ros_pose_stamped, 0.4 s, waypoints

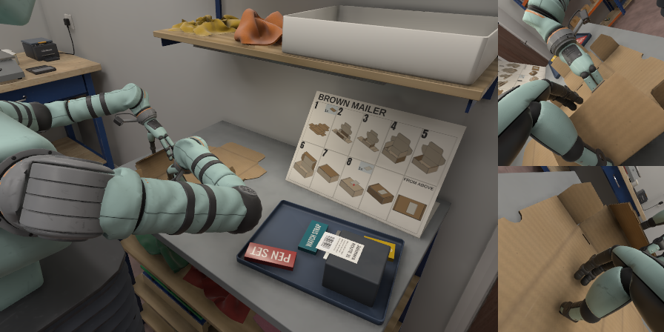R 469 50 816, 18 1 -98, 8 100 2, 35, tips 13 16 104, 17 63 105, 3 64 105. L 502 164 882, 1 -12 -99, -3 99 -12, 79, tips 12 8 103, 18 -83 105, 3 -83 105. Base. Camera -60 -647 1415, 66 53 -52, 62 -78 -1
right_pose: {position: {x: 0.4690, y: 0.0505, z: 0.8158}, orientation: {x: 0.040, y: 0.995, z: 0.006, w: 0.089}}
right_gripper: {position: 0.0352}
right_thumb: {thumb_x: 0.0125, thumb_y: 0.0157, thumb_z: 0.1044}
right_index: {index_x: 0.0174, index_y: 0.0631, index_z: 0.1055}
right_middle: {middle_x: 0.0035, middle_y: 0.0641, middle_z: 0.1053}
left_pose: {position: {x: 0.5019, y: 0.1637, z: 0.8819}, orientation: {x: -0.014, y: 0.998, z: -0.061, w: 0.004}}
left_gripper: {position: 0.0787}
left_thumb: {thumb_x: 0.0123, thumb_y: 0.0085, thumb_z: 0.1033}
left_index: {index_x: 0.0181, index_y: -0.0828, index_z: 0.1054}
left_middle: {middle_x: 0.0032, middle_y: -0.0829, middle_z: 0.1050}
base: {forward: 0.0000, left: 0.0000, turn_left: 0.000}

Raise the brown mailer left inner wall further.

right_pose: {position: {x: 0.4695, y: 0.0501, z: 0.8024}, orientation: {x: 0.039, y: 0.995, z: -0.003, w: 0.087}}
right_gripper: {position: 0.0405}
right_thumb: {thumb_x: 0.0156, thumb_y: 0.0161, thumb_z: 0.1043}
right_index: {index_x: 0.0204, index_y: 0.0757, index_z: 0.1064}
right_middle: {middle_x: 0.0035, middle_y: 0.0642, middle_z: 0.1050}
left_pose: {position: {x: 0.5037, y: 0.2139, z: 0.8936}, orientation: {x: -0.014, y: 0.992, z: -0.122, w: 0.003}}
left_gripper: {position: 0.0592}
left_thumb: {thumb_x: 0.0127, thumb_y: -0.0112, thumb_z: 0.1053}
left_index: {index_x: 0.0181, index_y: -0.0829, index_z: 0.1053}
left_middle: {middle_x: 0.0033, middle_y: -0.0831, middle_z: 0.1050}
base: {forward: 0.0000, left: -0.0001, turn_left: 0.000}
